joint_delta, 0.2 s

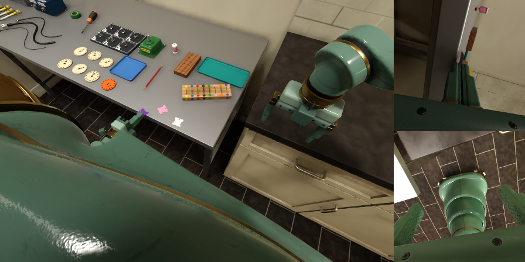R joints 101 19 -107 104 -112 89 -123, 405 -47 219, 0 0 -100, 0 -100 0, 110. L joints -24 -3 41 89 130 -49 -9, 298 446 10, 98 6 -17, 17 2 99, 0. Torso joints 437. Camera 91 35 606, 40 25 -88, 53 -85 0

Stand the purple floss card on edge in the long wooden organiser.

L499500499504496504501499
